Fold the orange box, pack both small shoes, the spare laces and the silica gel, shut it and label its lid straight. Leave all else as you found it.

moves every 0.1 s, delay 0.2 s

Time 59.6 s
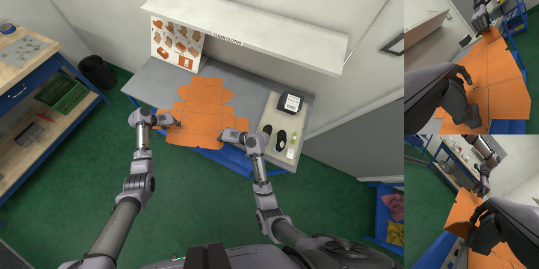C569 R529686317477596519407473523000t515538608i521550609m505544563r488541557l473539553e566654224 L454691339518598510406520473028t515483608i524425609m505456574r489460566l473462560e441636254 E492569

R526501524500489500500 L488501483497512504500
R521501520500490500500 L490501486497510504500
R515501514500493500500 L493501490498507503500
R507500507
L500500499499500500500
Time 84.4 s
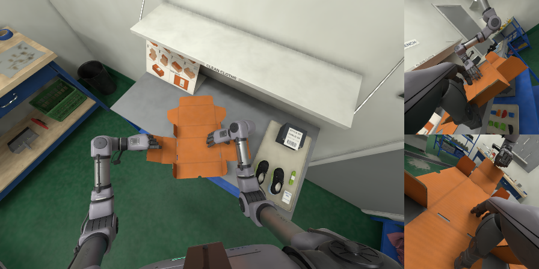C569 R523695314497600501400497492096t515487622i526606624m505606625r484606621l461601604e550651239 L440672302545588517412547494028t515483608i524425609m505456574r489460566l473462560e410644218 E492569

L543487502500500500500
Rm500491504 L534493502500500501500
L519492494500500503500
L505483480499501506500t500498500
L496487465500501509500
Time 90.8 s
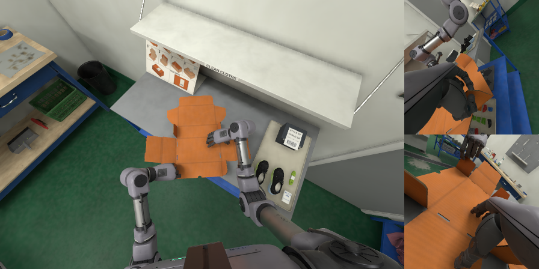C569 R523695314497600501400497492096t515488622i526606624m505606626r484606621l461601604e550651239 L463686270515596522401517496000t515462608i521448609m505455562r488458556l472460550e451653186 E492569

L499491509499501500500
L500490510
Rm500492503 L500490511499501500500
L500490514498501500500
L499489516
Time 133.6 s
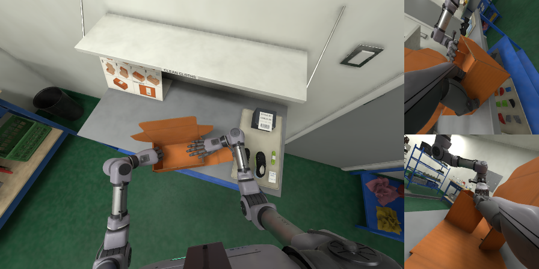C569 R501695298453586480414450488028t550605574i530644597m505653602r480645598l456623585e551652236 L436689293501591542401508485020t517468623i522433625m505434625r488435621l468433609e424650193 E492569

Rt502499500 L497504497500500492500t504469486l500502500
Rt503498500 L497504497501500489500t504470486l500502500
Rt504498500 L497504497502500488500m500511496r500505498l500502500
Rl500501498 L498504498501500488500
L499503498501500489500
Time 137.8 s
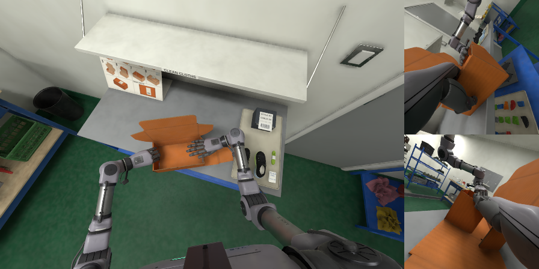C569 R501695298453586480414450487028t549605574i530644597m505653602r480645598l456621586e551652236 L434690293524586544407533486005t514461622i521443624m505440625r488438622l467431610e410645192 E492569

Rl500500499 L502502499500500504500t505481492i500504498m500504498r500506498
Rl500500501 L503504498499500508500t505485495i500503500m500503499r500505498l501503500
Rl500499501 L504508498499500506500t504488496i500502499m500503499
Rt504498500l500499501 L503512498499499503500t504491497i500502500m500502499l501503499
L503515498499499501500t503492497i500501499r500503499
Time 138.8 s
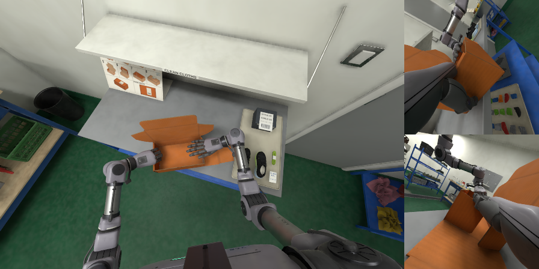C569 R501695298452586480415450488029t550605574i530644597m505653602r480645598l456623585e552652236 L435693293514589543404522486007t515462623i521442624m505440625r488439621l468434609e417648192 E492569

R503501498500500500500t501500500l501499501 L503501498500500500500l500500501
Rl500500499
Rl500499500 Ll500501500
Rt501499500 L501502500i500501500m500501500r500501500l500503499
Lt501491497
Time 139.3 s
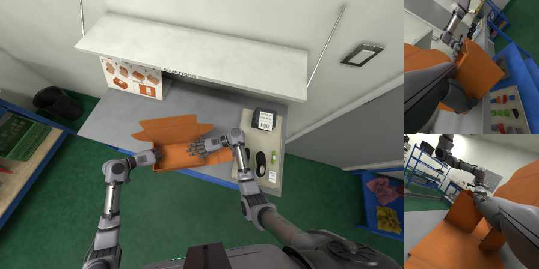C569 R501694299452586481415450487028t551605574i530644597m505653602r480645598l456620588e552652236 L435693293515590541404523485007t514464623i521443624m505441624r488439622l468434610e417648194 E492569

Rt502499500l500502497
Rt501499500l500503496 Lr500502499l499500500
Rt501500500 L503502498502500502500
R501502498l500503495 L503501498503500504500
Rt501500500l500503495 L503501498r500501500
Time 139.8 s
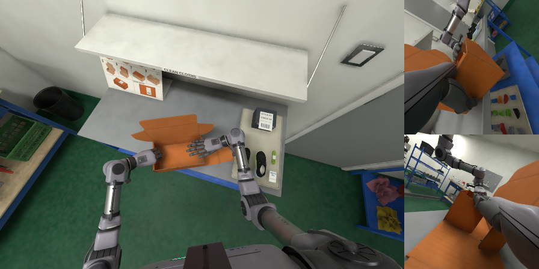C569 R501694299452586480415450487029t551605574i530644597m505653602r480645598l456620589e552652236 L435693293515590542404523485007t515463623i521443624m505441624r488439622l468435609e417648193 E492569

R501500497t499500500l500503495 L502501498
R500492496499500499500l499503494 L498502500
R502483496499499498500l499504493 L495502501t500491498
R513477500500500497500t502500500l500502496 L492501502t500492498i500502500
R526473506502500494500l500501499 L491501503i500503499m500502499r500502499
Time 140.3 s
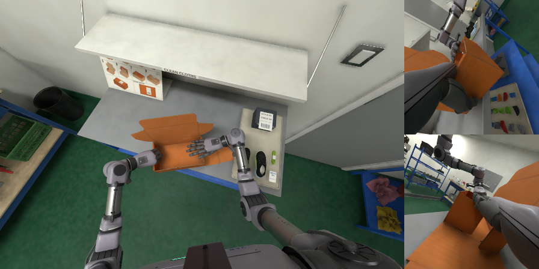C569 R501693298453586480414450488029t551605574i530644597m505653602r480645598l456621587e551652235 L435693293512589543403520485007t515463623i521442624m505441625r488439622l468435609e417648192 E492569

R538475510504501490500t503500500l500501499 Li500504498m500503499
R542478513505502487500t503499500
R541483514507502484500t502499500 L499501500t500492497i500504499
R535489514509501482500 L499501500r500501500
R527493511508501484500
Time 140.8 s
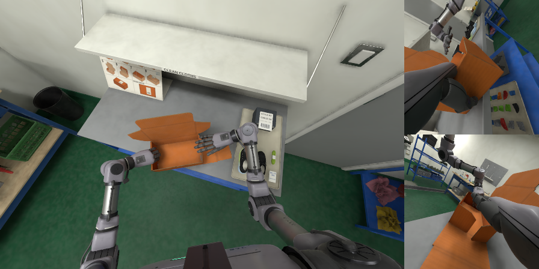C569 R516680301466593485408464487029t555604574i530644597m505653602r480645598l455623584e561652236 L432693294511589544403520485006t515462623i521442624m505441625r488439621l468435609e415647193 E492569

R520495508506501488500
R511498505503500493500
R503500502
hold
hold
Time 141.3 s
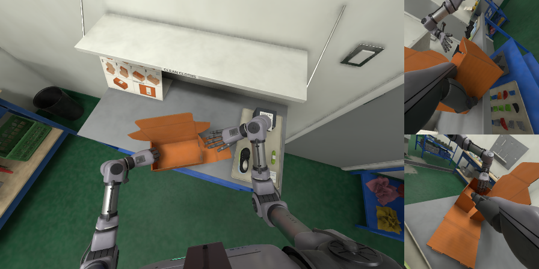C569 R531676307490599498402490486030t556604574i530644597m505653602r480645598l455624584e563652239 L432693294511589544403520485006t514462623i521442625m505441625r488439622l468435609e415647193 E492569

hold
hold
R499501500
R498501499
hold
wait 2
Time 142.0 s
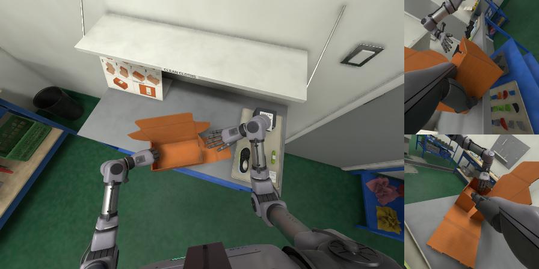C569 R530676307490599498402490485030t556604574i530644597m505653602r480645598l455624584e562652239 L432693294511589544403520485006t514462623i521442625m505441625r488439622l468435609e415647193 E492569

R500500501 L501501500
R501500502 L501501502 B498501501
R503500503500501500500 L502501504 B497501502
R504501503 L503501505500501500500 B496502503
R505501505 L504501507 B495502503
R505500506 L505501509 B493503504
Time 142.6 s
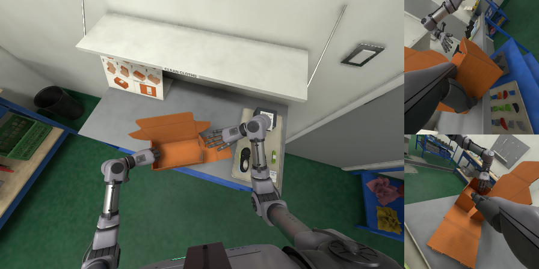C569 R531676308490600498401490486030t556604574i530644597m505653602r480645598l455624584e563652239 L432693295512589544403520486006t514462623i521442625m505441625r488439622l468435609e416647194 E492569

R506500507500501500500 L506501511501501500500 B492504505
R507500508 L507501512 B491504505
R508500509500502500500 L507501514500501501500 B490504506
R509500510 L509501515500502500500 B489505507
R510500511500501500500 L510501516 B488506507
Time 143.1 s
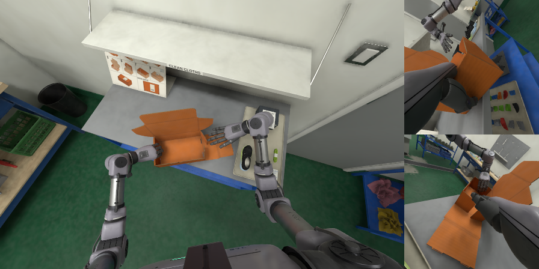C569 R534676312490600498401490487030t556604574i530644597m505653602r480645598l455624584e567650243 L435693301512589544403520487006t514462623i521442625m505441625r488439622l468435609e420649201 E492569

R510500511500501500500 L510501517500501500500 B487506507
R511500512500502500500 L510501518500502501500 B486506508
R511500512 L511501518501502500500 B486506508
R512500513501502500500 L512501519501502500500 B485506509
R512500512501502500500 L512501519 B485506509
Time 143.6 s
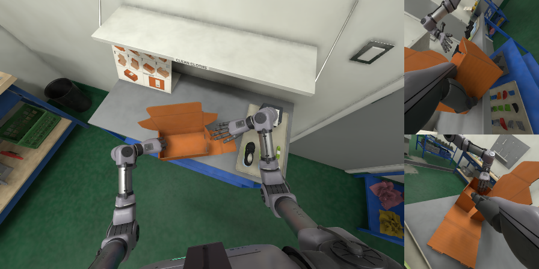C569 R540676319490599498401490490030t556604574i530644597m505653602r480645598l455624584e572648248 L440693310514589543402519491006t514462623i521442625m505441625r488439622l468435609e428651212 E492569

R512500512500502500500 L512501519500501500500 B485507509
R512500513500502500500 L512501518500502500500 B486507509
R512500513 L511501518 B486507509
R513500513500502500500 L512501519501502500500 B485507509
R512500512 L511501518 B485506508
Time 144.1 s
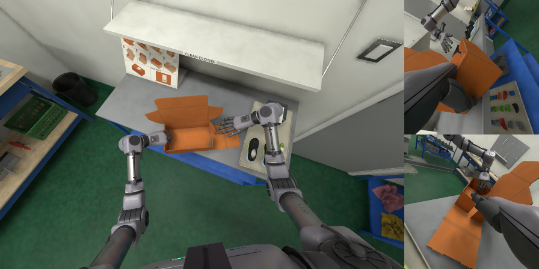C569 R546676326490599499401490494030t556604574i530644597m505653602r480645598l455624584e578645253 L447693321515589542402520494006t514462623i521442625m505441625r488439622l468435609e435651224 E492569

R511501511500502500500 L511501517500501500500 B486506508
R512500512 L511501517500502500500 B487506508
R510500510500501500500 L510501515 B487506508
R510500509500501500500 L509501514500501501500 B488505507
R510500508500502500500 L510501513 B489505506
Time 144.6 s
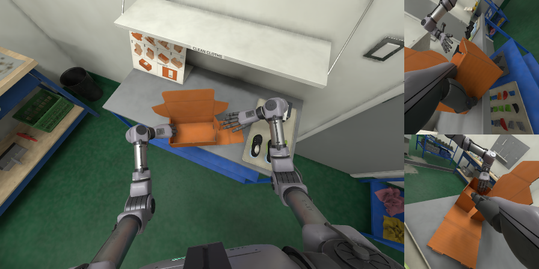C569 R553676333490599499401490497030t556604574i530644597m505653602r480645598l455624584e581641258 L453693330517589542402520497006t514462623i521442625m505441625r488439622l468435609e441648235 E492569

R509500508 L509501512501501500500 B490504506
R507500507 L508501510 B491504506
R507500506500501500500 L507501509500501500500 B492504505
R506500505 L505501508500501500500 B494503503
R505500504 L504501506 B495502503
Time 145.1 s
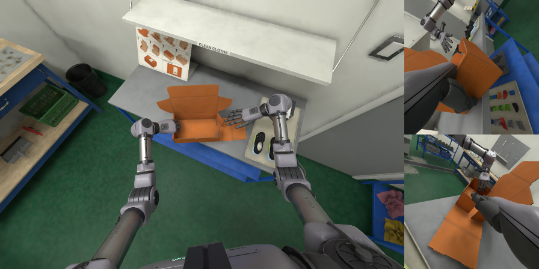C569 R558676337490599499401490499030t556604574i530644597m505653602r480645598l455624584e583638262 L458693337517589542402520499006t514462623i521442625m505441625r488439622l468435609e444644243 E492569

R504500503 L504501505 B496502503
R502500501 L502501503
R501500501 B499500500
hold
L500501500
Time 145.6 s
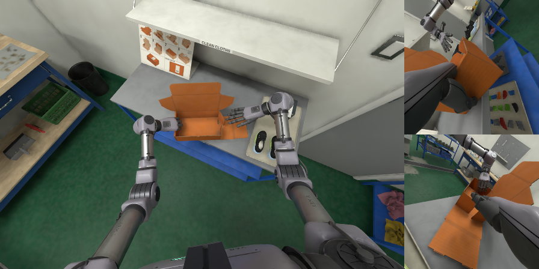C569 R559676339490599499401490500030t556604574i530644597m505653602r480645598l455624584e584637264 L460693340517589542402519499006t514462623i521442625m505441625r488439622l468435609e445642246 E492569

hold
hold
Ri500499501 L500500500500500500500
Rt514488507i499493507m500488511r500496504
Rt523461525i498481518m500446524r503471519l503486512
Rt509432541i496469523m500405503r508421515l511448520
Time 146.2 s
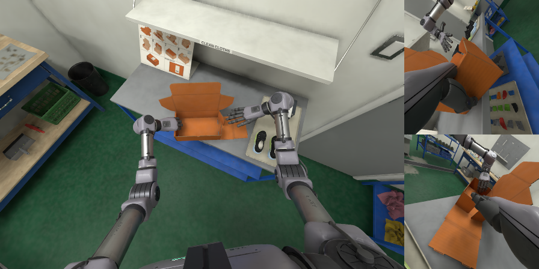C569 R560676339490599499401490500029t556604574i530643598m505653602r480645598l455624584e584637264 L460693340517589541402519499006t514462623i521442625m505441625r488439622l468435609e445642246 E492569

Rt471412544i497469520m500408462r508403476l517420494
Rt441419526r505430449l514432464
Rt449450509l506466461 Lt500492498i500505499
Rt471474498l501493479
Rt489491497m500499495r500500495l500499494
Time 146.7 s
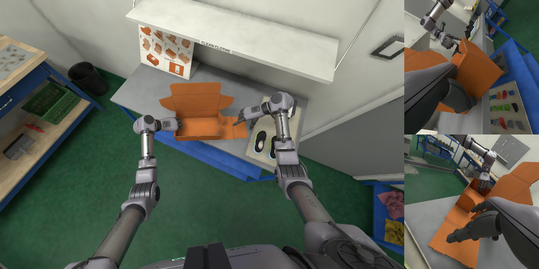C569 R560676339490599499401490500058t534503626i526607624m505545581r489541577l473539574e584637264 L460693340517589541402519499006t514462623i521442625m505441625r488439622l468435609e445642246 E492569

R501501501t496502500i500497501m500500496l500500495 L500500500500499499500t500495499i500503499m500502500
R502503502t497508501i499494501 L500499498500498497500t500499500i500501500m500501500r500501500
R502505503500499500500t499511501i499491501 L500498497500497496500t500500499i500499500m500499500r500499500
R503507503t499511499i499490500 L500498498499498498500t500500499l500499500
R504508504501499500500t500511494i499490499 L501498500498500501500t500500499i500498499m500498499r500498500l500498500
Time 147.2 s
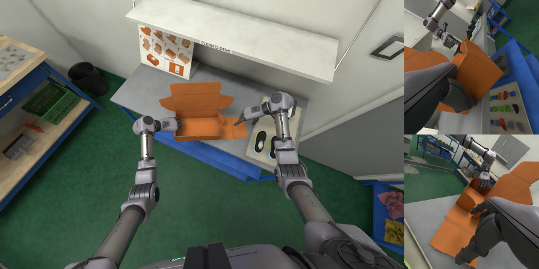C569 R560677340490599499401490499062t515495624i525600626m505544575r489540566l473537560e584637264 L460692339519589541402522497007t514463624i521442625m505441625r488439622l468435609e445643245 E492569

R504508505501498500500t500511489i499490494 L502498500496501503500t500501500i500498500m500498500
R504509505t500510486i499490490 L503499498494501503500t500503500i500496500m500496500r500496500l499496500
R504511504t500509489i499491487 L504499498493501504500t501509500i501492500m500493500r499493500l499493500
R505513503500499500500t500504494i499493491 L504500498492502505500t501512500i501489500m500490500r499491500l498490500
R504513502t500503498i500496494 L505500498492502504500t501514501i501488501m500488501r499490500l498490500
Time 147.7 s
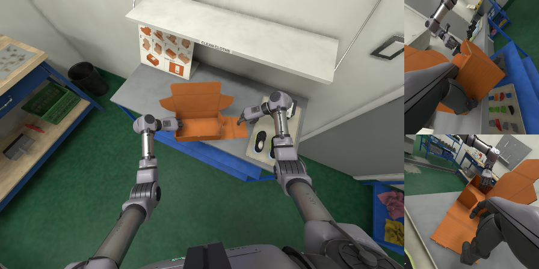C569 R562682342489599499401489497035t515513612i524582618m505544575r489540566l473537560e582635267 L461692338516593534402519496014t514466623i522438625m505437625r488435622l467432609e446642246 E492569

R503512502i500499499 L504499498491501504500t501513501i501488501m500488501r499490500l498492500
R502512501t501505500i500496498m500500498r500500499l500501499 L504500497491501505500t500510500i501491500m500491500r499492500l498492500
R502511500t500501500i500499499m500500499l500501500 L505500498493501504500t500506500l499496500
R502509500t500499500i500499499 L504501498493500503500
R502509500t500498500m500500501l500500501 L503500498493500504500i500499500l500501500
